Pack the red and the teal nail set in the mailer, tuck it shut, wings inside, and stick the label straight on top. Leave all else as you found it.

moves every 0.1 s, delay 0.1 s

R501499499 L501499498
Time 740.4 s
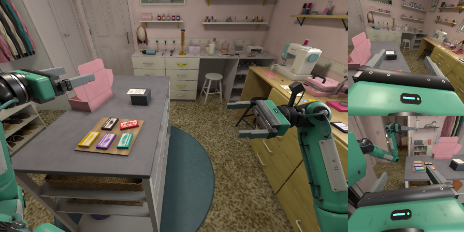C535 R543565336400507501500486599110e609626270 L429538354538509592592502461110e372617295 E520535

E509501
E531502
L500498499 E563504
R500499498 E596506
E624508
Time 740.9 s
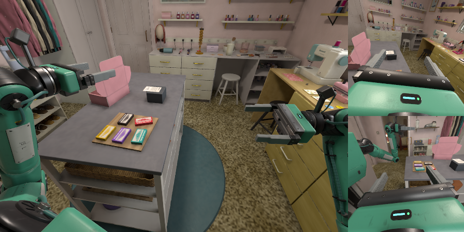C536 R560565329402507516515487598110e615626253 L449538363552509585585502448110e384617314 E528535

E641509
L500499498 E646509
E638509
E616508
E585506
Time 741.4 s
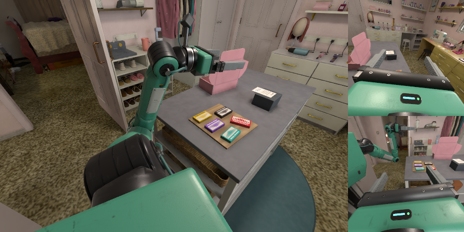C538 R613564264437507577576487563110e604625171 L553537363595509530529502404110e471616369 E570538

E549503
hold
hold
hold
hold
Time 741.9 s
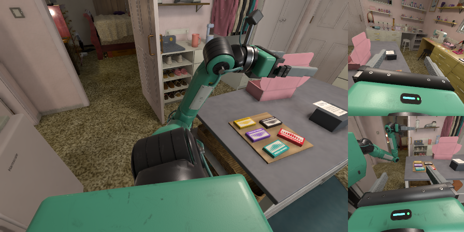C539 R618564237456507590589487544110e588625148 L583537347599509507507502400110e505616372 E583539

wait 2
B500501500
B498505499
B495512498
B492521497
B490529496
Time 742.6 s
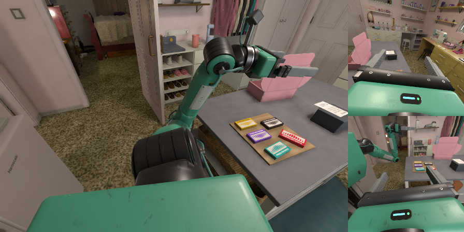C539 R618564237456507590589487544110e589625148 L582536347599509507507502400110e505616372 E583539

B487536495
B484543494
B482548493
B480554493
B478559492
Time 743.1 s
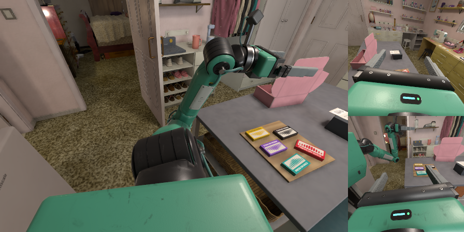C539 R618564237456507590589486544110e590625146 L582536347599509507507502400110e506616370 E583539

B477562491
B476565491
B475568491
B475569491
B475568490
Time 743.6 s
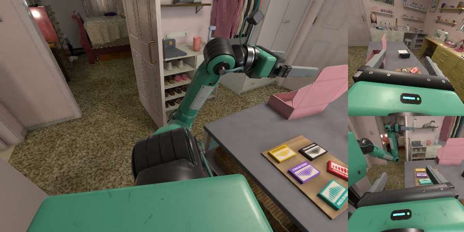C539 R618564237456507590589487544110e591625146 L583536347599509507507502400110e506616369 E583539

B475568490
B476565491
B477562492
B479557492
B480554492
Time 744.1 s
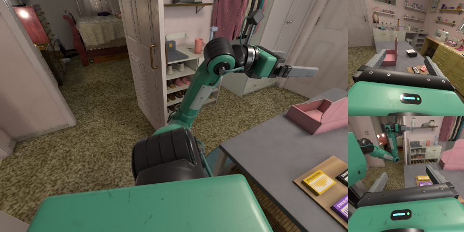C539 R619564237456507590589487544110e590625145 L583537347599509507507502400110e506616369 E583539

B483548493
B484542494
B487535495
B490527497
B493520498
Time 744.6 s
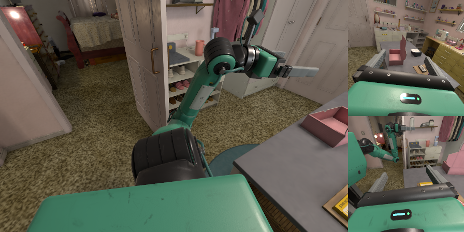C539 R619564237456507590589486544110e590625146 L583536347599509507507502400110e506615370 E583539

B496512498
hold
hold
hold
hold
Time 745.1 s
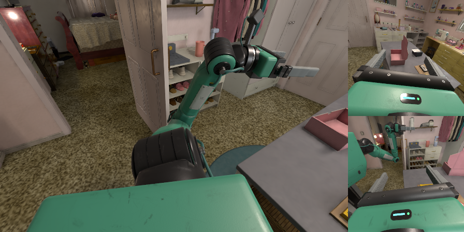C539 R619564237456507590589487544110e588625148 L583536347599509507507502400110e505615372 E583539

hold
E497500
E481502
E454504
E421507
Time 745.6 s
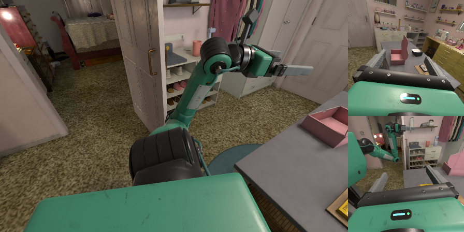C539 R618564242453507588587487548110e591625152 L578536350599509511511502401110e500616372 E581539

E390510
E365512
E350514
E344514
E350513
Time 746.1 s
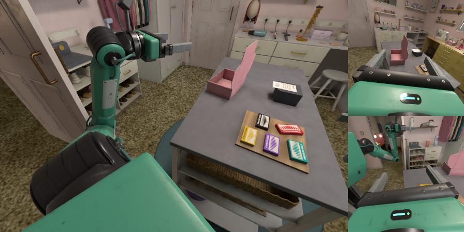C542 R586562309410507543542487590110e618623220 L490535373574509567567502426110e414614344 E545542

E366512
E390510
E423507
hold
hold
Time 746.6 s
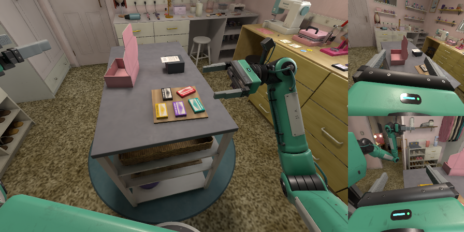C546 R522561344402507483482487597110e599622290 L407534340521509597598502479110e361613272 E509546

hold
hold
hold
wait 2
R503504503497506496460 L518510511496503503460
R505508508494511492460 L534521523491506505460
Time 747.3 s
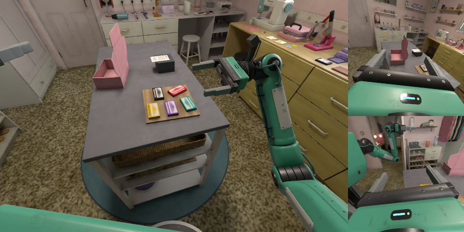C546 R518561345402507479478487597110e597622294 L402534336517509598598502483110e360613267 E507546

R506510510493514490470 L541526528489507507469
R505510510493514489500 L541526528489507507500
R505510509493514489500 L541527528489508506500
R506510509493514489500 L540528528489508506500e493467519
R507510509493514490500 L539527527489507507500e502476531
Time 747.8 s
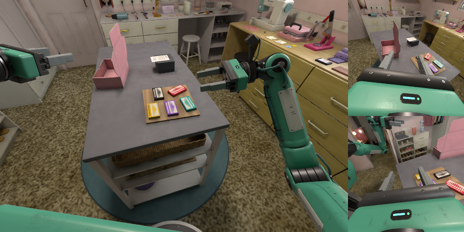C546 R520566350403523500500501600068e606618292 L422547351526529592595508470067e352598270 E507546

R507510509493514490500 L539526527489507506500e514489541
R507510509493514489500 L540527528489508506500e525501547
R506510509493514489500 L541527528489508506500
R507510508493514489500 L541526527489508507500
R507510508493514489500 L541526527489508507500
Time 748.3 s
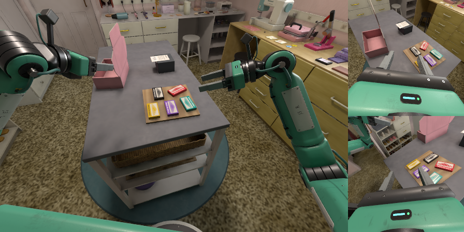C546 R522572355412543520527511596068e614612292 L442561366533550580589511456067e360593290 E507546

R508510508493514490500 L539525526490507506500
R507510508493514490500 L539526526489507506500
R507509507493513489500 L539526526489507506500
R507509507493513489500 L538525526490507506500
R508510507493514489500 L537525526490507507500
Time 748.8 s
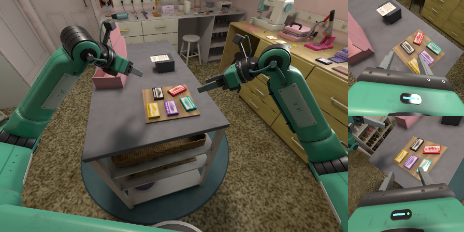C546 R526577360429562533552515584068e617604295 L463576381536569563581510442067e380595310 E507546

R508510507493514489500 L538525526489507507500
R508509507493514490500 L538525526489507506500
R508509506493514490500 L537525526490507506500
R507509506493513489500 L536524526490507506500
R507508506493513489500 L537524526490507506500
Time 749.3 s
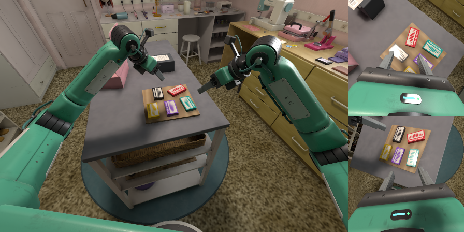C546 R530583364452578539575513565068e616596299 L482590395534584543571507430067e401593324 E507546

R508509506493514489500 L537524527490507506500
R508509505493514489500 L534523524490506505500
R508508505493514489500e492484511 L521514514494504503500
R507507504494513490500e495479510 L507504505
R504503502496508494500e498485506
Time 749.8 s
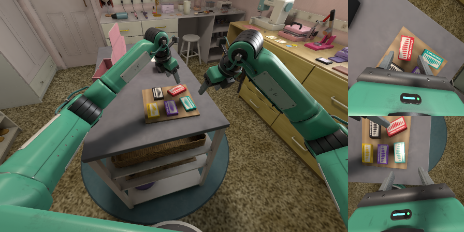C546 R534589368479590537590504543068e611588305 L500602407529593523562500422067e423586333 E507546

hold
R500499499 L500499499
hold
hold
hold
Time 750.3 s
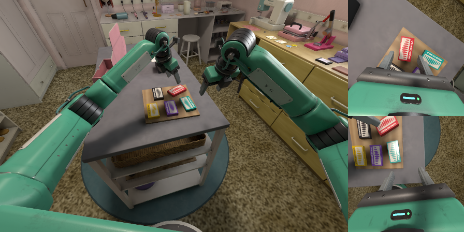C546 R535590369486593535593500536068e611585307 L500602408529593524562500422067e423586333 E507546

R499499498
R499499498 L499498499
hold
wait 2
L507516503500500500503e511509499
L513533508
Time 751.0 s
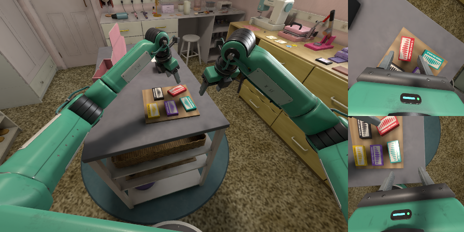C546 R535590368486593535593500537068e611585307 L500602408529593524562500422067e423586333 E507546

L514537508499500500500
L509527507
L506516503
L503510501
hold
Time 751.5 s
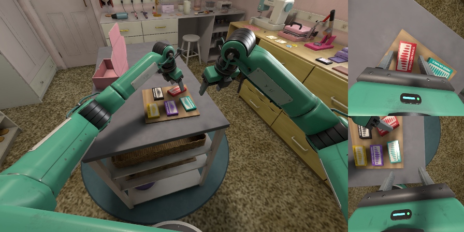C546 R535590368486593535593500537068e611585307 L505617412529593523562500422070e429591332 E507546

hold
hold
L501506500
L502511501501500500497
L502509500
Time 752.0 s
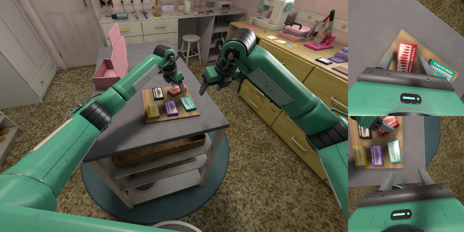C546 R535590368486593535593500537068e611585307 L506620412529593523562500422070e430592332 E507546

L501502499500500500497
hold
L499498499500500500497
hold
L500499499501500500497
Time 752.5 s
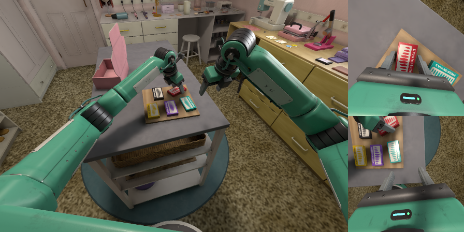C546 R535590368486593535593500537068e611585307 L506621413529593523562500422061e430593332 E507546

L500499499
L500499499500500500497
hold
L500499499500500500497
hold
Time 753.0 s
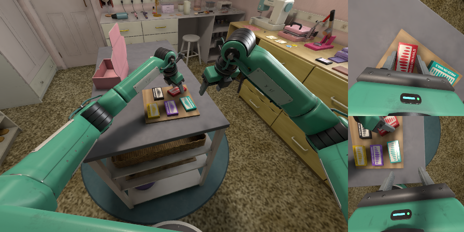C546 R535590368486593535593500537068e611585307 L506621413529593523562500422052e430593332 E507546

L499499499500500500497
hold
hold
L500499499500500500496
L500499499500500500509
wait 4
R496501501500500500503e498497502 L498483497
R493504503e498494503 L494468494
R491505504e498493503 L488464487500498500500
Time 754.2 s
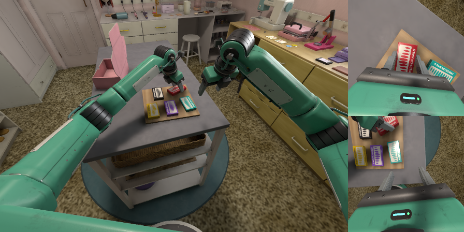C546 R534590369486593535593500537071e611584307 L505617412529593524562500422052e430592332 E507546

R492505504e497495503 L482473478500495500500
R491505504e494498504 L475480469500491499500
R492506504 L469486462500489499500
R492505504 L466488458499488500500e465515486
R492505504 L466488457499488501500
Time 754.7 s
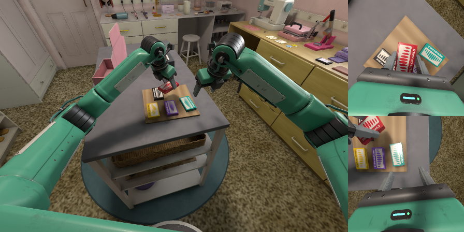C546 R530594372486593535593500537071e609582309 L493605398526592528573500431052e416593329 E507546

R492505504 L467488457499487500500
R492506504 L467488457499487500500e463500486
R492505504 L467488458499488500500e455485486
R492505504 L466488458499488500500e453477485
R492505503 L466488457499487500500e454474483
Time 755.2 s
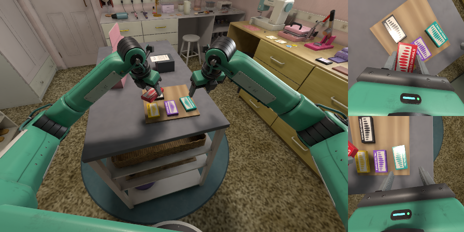C546 R525597374486593535593500537071e606583311 L476599376519592533586500449052e396594321 E507546

R492506504 L467488457499487500500e456472481
R493505504 L467487457499487500500e459474479
R492505504 L467487457499488500500e462474477
R492505504 L466488457499487500500e463475474
R492505504 L466488457499487500500e467480473
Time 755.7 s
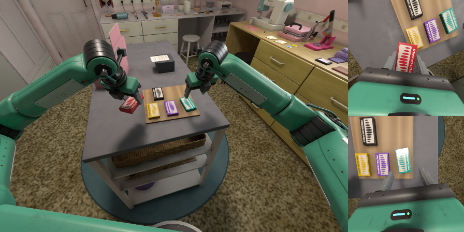C546 R521601377486593534593500537071e602585312 L459593354511592536596500470052e373581310 E507546

R493505504 L467488457499488500500e471486472
R494505503 L470489460499489500500
R496503502 L481492474500492500500
L493497490
L500499499
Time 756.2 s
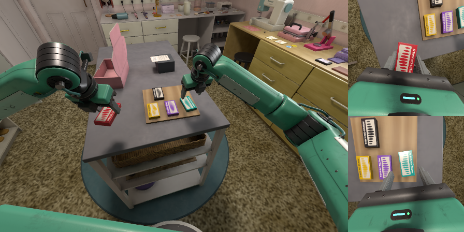C546 R518603379486593535593500537071e599585314 L445588337505592538599499488052e359573297 E507546

hold
hold
hold
R502498498 L502499498
hold
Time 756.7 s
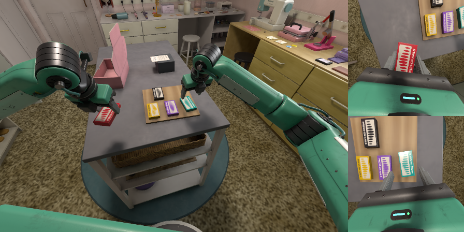C546 R518603379486593535593500537071e599585314 L445588337505593538599500488052e359572296 E507546

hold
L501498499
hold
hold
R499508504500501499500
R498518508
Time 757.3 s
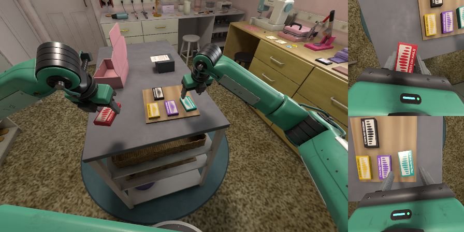C546 R518603379486593535593500537071e599585313 L445588337505593538599500488052e359573297 E507546

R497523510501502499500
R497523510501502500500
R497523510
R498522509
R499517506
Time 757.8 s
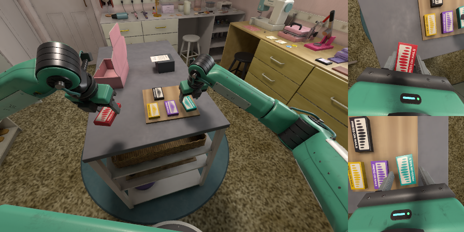C546 R516614385488593535594499534071e596589313 L445588337505593538599500488052e359573297 E507546

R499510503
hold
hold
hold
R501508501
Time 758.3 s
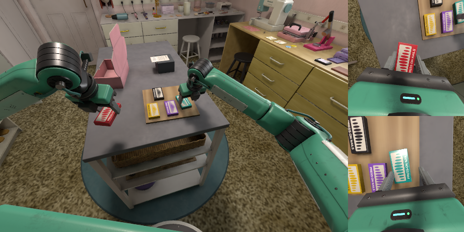C546 R515617387486593535594501535071e595591314 L445588337505592538599500488052e359573297 E507546

R501506500
R502497497
R502488495
R495487503
R488492512501501499500
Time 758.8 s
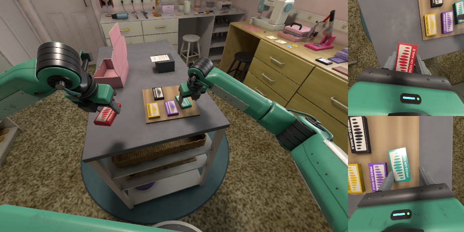C546 R516616385487593535594500534071e595590313 L445588337505593537599500488052e359573296 E507546

R489499511
hold
hold
hold
hold
